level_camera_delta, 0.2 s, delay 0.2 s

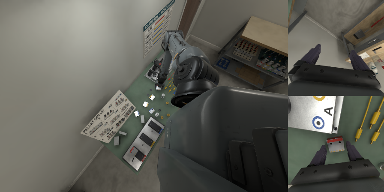R 167 960 479, 0 100 0, 96 0 -28, 64. L -247 692 -442, -39 91 -15, -3 -18 -98, 94. Base. Head -80 69. Camera 996, 0 93 36, 100 0 0

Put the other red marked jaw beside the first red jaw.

R501509500 L500500500 B500500500
